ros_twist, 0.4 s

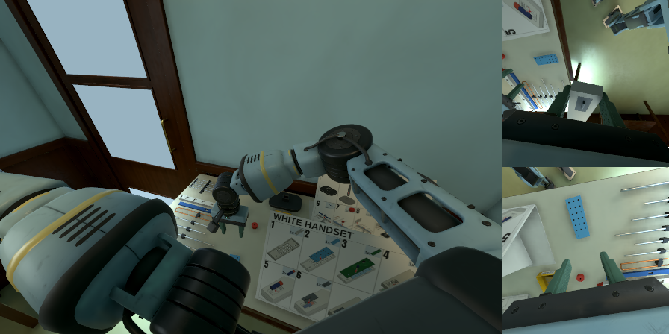R 481 -77 141, 0 -2 -100, 52 86 -2, 54. L 232 35 274, 22 19 -96, -62 79 1, 51. Base. Camera 115 -27 668, 79 -26 -56, -31 -95 0

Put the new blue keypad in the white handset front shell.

right_twist: {linear: {x: -0.123, y: 0.073, z: -0.171}, angular: {x: -0.02, y: 0.00, z: 0.06}}
right_gripper: {position: 0.054}
left_twist: {linear: {x: 0.000, y: 0.000, z: 0.000}, angular: {x: 0.00, y: 0.00, z: 0.00}}
left_gripper: {position: 0.041}
cmd_vel: {linear: {x: 0.000, y: 0.000}, angular: {z: 0.000}}
